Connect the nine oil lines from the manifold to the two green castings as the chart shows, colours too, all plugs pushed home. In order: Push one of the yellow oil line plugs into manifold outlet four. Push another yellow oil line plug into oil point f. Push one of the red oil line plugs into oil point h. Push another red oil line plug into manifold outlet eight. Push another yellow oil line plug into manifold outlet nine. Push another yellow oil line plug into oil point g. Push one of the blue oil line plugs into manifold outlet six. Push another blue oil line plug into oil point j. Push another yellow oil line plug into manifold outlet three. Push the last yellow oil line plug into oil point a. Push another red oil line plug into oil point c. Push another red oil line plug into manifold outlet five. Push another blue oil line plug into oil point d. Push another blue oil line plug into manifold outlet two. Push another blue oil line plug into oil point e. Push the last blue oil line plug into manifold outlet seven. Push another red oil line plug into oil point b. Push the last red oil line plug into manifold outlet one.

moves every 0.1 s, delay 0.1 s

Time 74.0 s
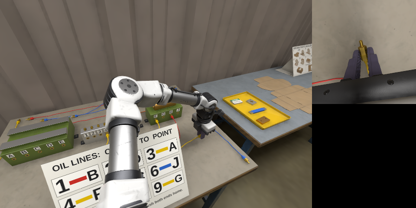C537 R563641369510599506551500414014e481552327

R490479507500481500500e489501498
R488481508500481500500e488503498
R486483509500481500500e489499497
R484486510500481500500
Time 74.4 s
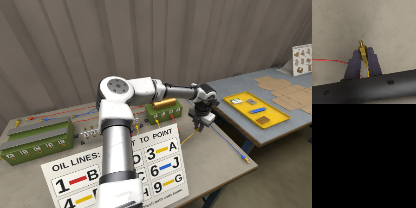C537 R558632372508599509573500432014e476552325

R482488511500481500500e489500497
R481491512500481500500e488505498
R479495512500481500500e490500497
R479496512500482500500
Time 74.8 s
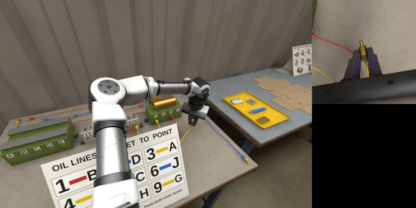C537 R549628377505599510590500455014e471552324

R479497513500481501500
R479499513500481501500
R479500513500481500500
R479501513500481500500e495497497
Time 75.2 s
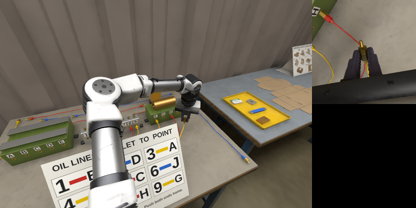C537 R540628383502599511598500483014e468551323

R479501512500482500500e497497498
R480502512500482500500e496499498
R479503512500481500500e497501499
R479504512500481500500e497501499
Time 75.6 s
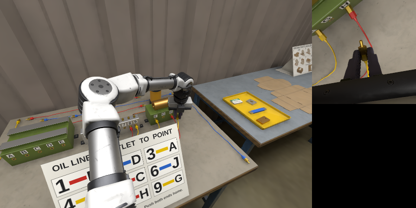C537 R530629389498599511599500515014e467551322

R479505512500481500500e498502500
R480509512500482500500e498504501
R482517511500487500500e498509502
R485525510500493500500e498515504
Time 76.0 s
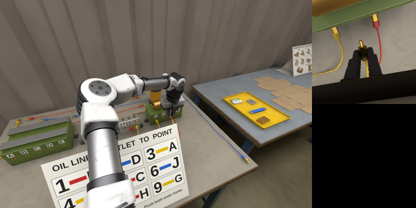C537 R523633393496599510593500536014e466553323

R488531511e500520506
R492531511e502519506
R496520507
R499507503
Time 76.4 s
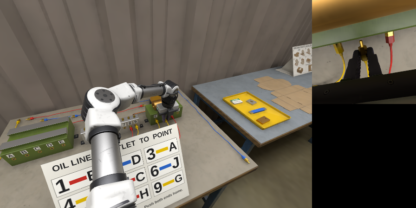C537 R519645397496599510593500538014e466561325

R500501500
hold
hold
hold
R500500503501499500500
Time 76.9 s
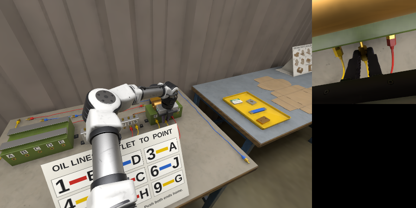C537 R519645397496599510593500538014e466561325

R500500506
R499500507
R498500508
R497500509
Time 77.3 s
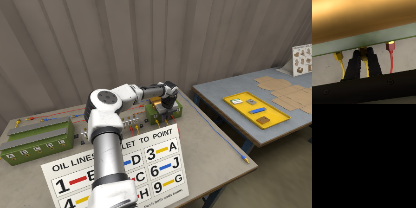C537 R518645400496599510592500538014e467562326

R496500510
R495500510
R495500511
hold
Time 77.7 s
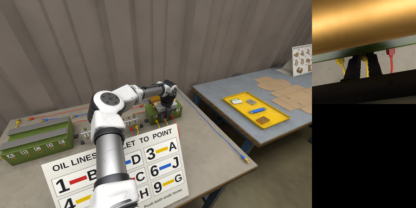C537 R518645403496600509592500538014e469564327

R498500505
R499500502
R500500498
hold
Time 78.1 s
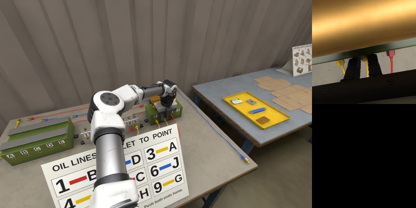C537 R518645402496599510592500538014e468563326

R500500498
hold
hold
R500500499500500500510
R500500500500500500508
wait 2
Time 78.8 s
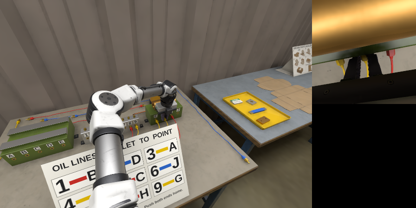C537 R518645402496599511592500538014e468563326

hold
hold
hold
hold
R500488499e501489498
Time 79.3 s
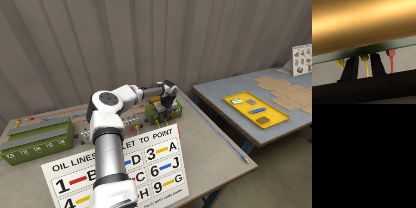C537 R518645402496599511592500538022e468563326

R501476498
R503472498500505500500
R504475498499511500500
R509482495499515500500
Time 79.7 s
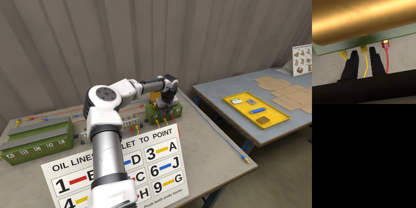C537 R519635401497599511595500531022e467557324

R515488491499517500500
R519493488499519500500e502494499
R521495488499519500500
R521497488499519500500
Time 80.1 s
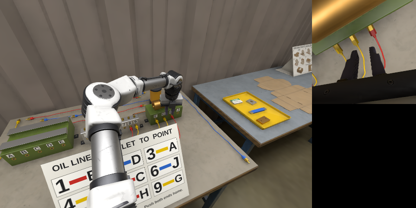C537 R526631397500599510600500504022e468555324

R521498488499519500500
R521499487499519500500
R521499487499518500500e505499501
R521499487499518500500e507498502
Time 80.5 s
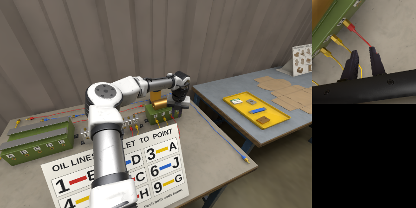C537 R535630391502600509597500475022e469555325

R521499488499519500500
R521499488499519500500
R520500487500519500500
R520500487500518500500
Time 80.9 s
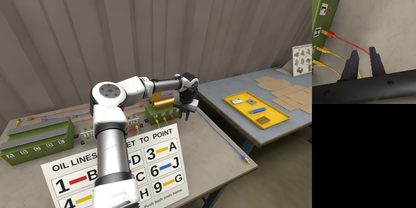C537 R544630386504600507586500449022e472556326

R521500487499518501500e510501503
R521500487499519501500e511500503
R520500487499519501500e510501503
R520500487499519500500e510502503
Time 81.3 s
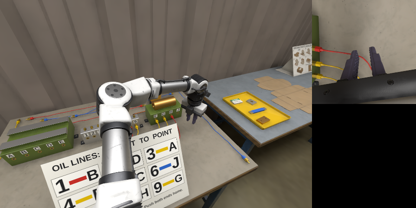C537 R553630380505600505568500427022e476557327

R521500487499518500500
R521499487500518500500
R521499487500519501500
R520500487499519501500
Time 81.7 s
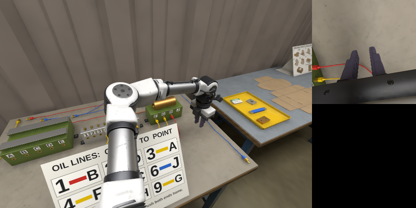C537 R562629374505600503545500411022e481558328

R520501487499519501500e514502503
R520501488500518500500e512501502
R520500487500518500500e514503503
R520500487500519501500e514502502
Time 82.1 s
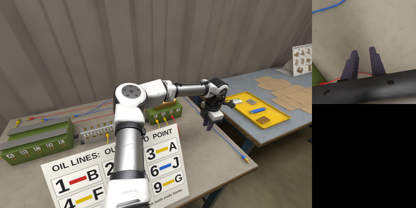C537 R571629368505600501518500402022e487560330

R520500488500519501500
R520500488500519501500
R521501487500518501500
R521501487500518501500
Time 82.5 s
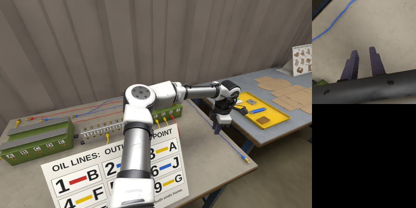C537 R580630363503600500490500401022e494561331

R520501487500519500500e516502501
R520501488500519500500e516501500
R520502488500519501500e518503500
R520503487500518501500e518504500
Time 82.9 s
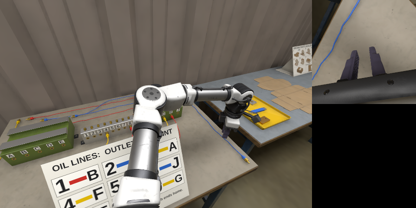C537 R589630357502600499462500408022e502562331

R520502487500518500500e516502499
R520503488500519500500
R520503488501519501500
R520504488501518501500
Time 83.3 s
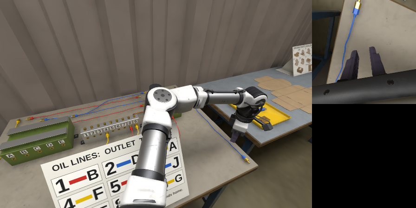C537 R597631352501600499437500422022e509564330

R520505488500518500500
R519507488500519500500
R519508488501519500500e518503497
R518510489501519500500
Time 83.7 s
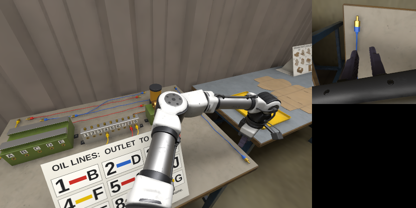C537 R606634347500600499418500443022e517567329

R517511489501517500500
R514514491500512501500
R511514493500506500500
R507509496
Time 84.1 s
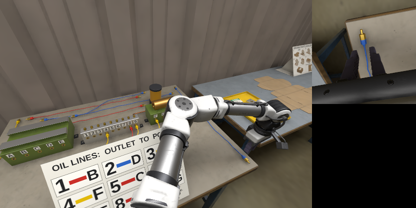C537 R612640343500600500409500459022e523570328

R502503499
hold
hold
Re500494499
Re504483497
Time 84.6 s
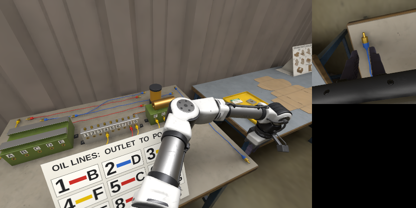C537 R613640342500600500409500459022e524570328

Re506475495
Re508471493
Re510471491
Re511471489
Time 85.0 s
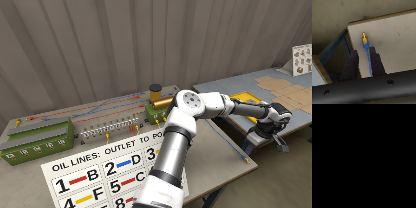C537 R613641342500600500409500459022e527559325

Re512471487
Re513474486
Re511482489
hold
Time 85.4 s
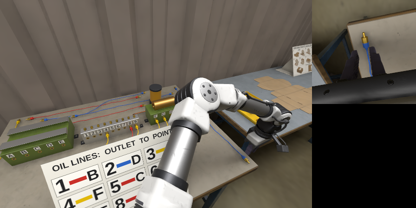C537 R613641342500600500409500459022e532548320

hold
hold
R499509499500501500500e497509505
R497518499500502500500e496518509
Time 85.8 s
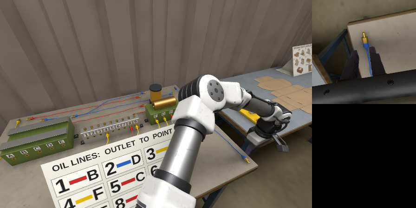C537 R613641342500600500409500459022e532549320

R497526499499503500500e495526511
R498527499499503500500e496527510
R499522500e499519506
R500515500e502510502
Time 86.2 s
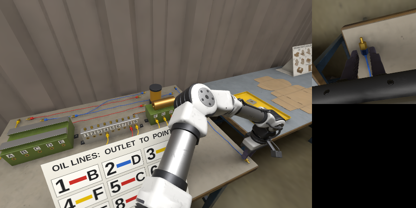C537 R612652342500600499407499463022e530559324

R501507499
hold
R500500500
R500500500500500500477
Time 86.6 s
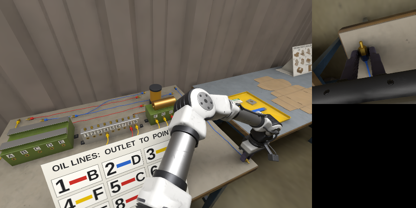C537 R612655342500600499407500463022e531560324

hold
R500500500
hold
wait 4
R499488500
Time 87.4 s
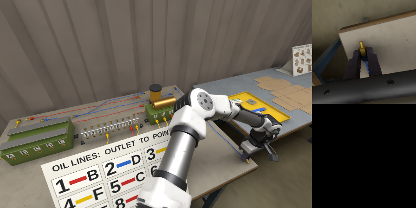C537 R612655342500600499407500463014e531560324

R498475501500499500500
R495468502500494500500e487489502
R491468503500488500500e484490503
R486470506500484500500e479490504
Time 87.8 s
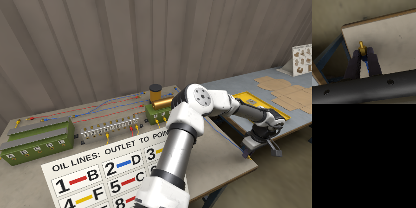C537 R610644342500600499410500457014e526555325

R481474507500482500500e477490504
R476479508500482500500e473495506
R473482509500481500500e471498506
R471486510500481500500e470501506
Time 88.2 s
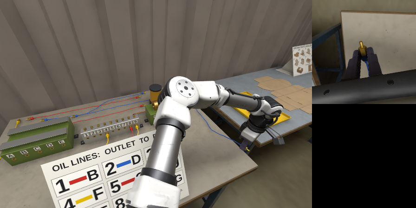C537 R601633346501600500424500435014e514552327

R470489511500481501500e471499504
R470492511500481501500e472498502
R469494511500481500500e469501502
R469496511500482500500e470501501
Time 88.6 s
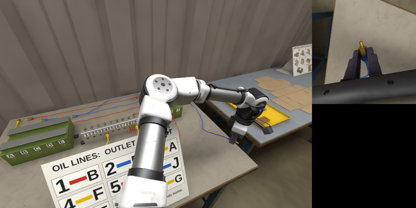C537 R588629350500600500446500416014e500552328

R468497511500482500500
R468498511500481500500
R468499511500481500500e472507500
R468500511499481500500
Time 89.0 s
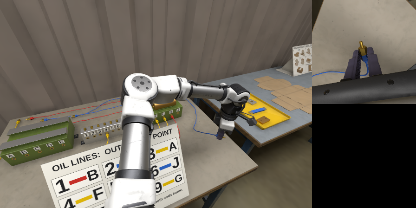C537 R574627355501600501472501404014e488552328

R468501511499481500500
R468500510500482501500
R468500509500482501500
R468500509500481500500
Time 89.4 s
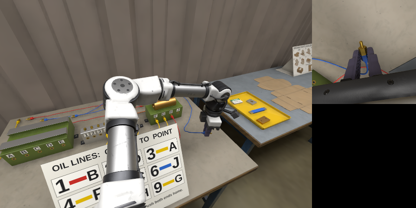C537 R560627360500600500500500400014e477552326

R467500508500481500500e473504493
R467499508500481501500e474505493
R467500507500481500500e476500491
R467500507500481500500
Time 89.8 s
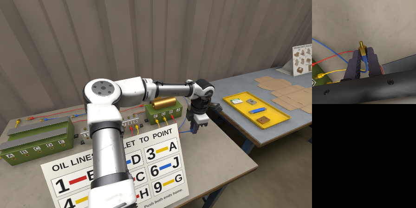C537 R546627363500600500529500404014e465553322

R467500506500481500500
R467499506500482501500
R467500505500482501500
R467500504500481500500e476504488
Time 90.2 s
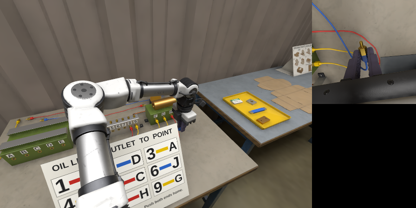C537 R530627366500600500557500418014e456551317

R466500504500481500500e475508488
R466500504500481500500e478503487
R467500503500481500500e481498486
R466499502500482501500e482496485
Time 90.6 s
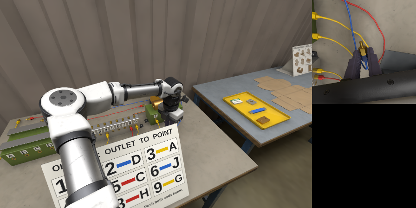C537 R517627368500600500576500435014e446553311

R466500501500482501500e482496484
R466500501500481500500e483496484
R466500501500481500500e484496484
R466500501500481500500e485496484
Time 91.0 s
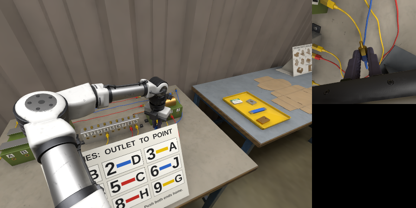C537 R502627368500600500591500459014e439551305

R466500500500481500500
R466500500500481500500e482508484
R467501500500481500500e482512485
R467502500500481500500
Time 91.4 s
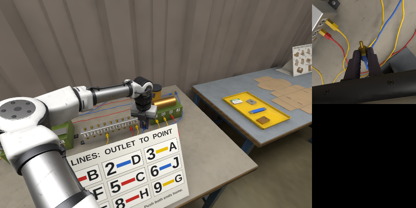C537 R488627369500600501599500487014e431554298

R467502500500482501500
R466502500500482501500
R466503501500481500500e491499487
R467506501500481500500e492499488
